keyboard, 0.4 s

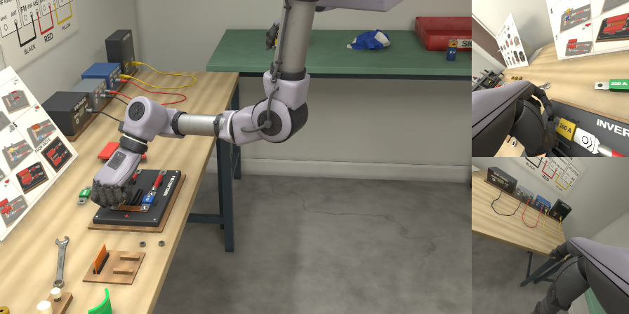R 149 520 1805, 0 100 0, -86 0 50, 96, tips 15 -12 123, 26 105 124, 5 106 125, -16 106 122, -40 102 103. L -295 670 1074, 1 100 0, 69 -1 72, 2, tips 15 -33 108, 22 -56 109, 5 -44 69, -11 -40 61, -27 -38 55. Base. Camera 704, -1 46 89, 100 3 0

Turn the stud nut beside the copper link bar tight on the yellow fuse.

L> a3 w1 e50 x2 thumb 0 -2 -2 index 0 2 -2 middle 0 -1 -3 ring 0 -2 -3 little 0 -2 -3
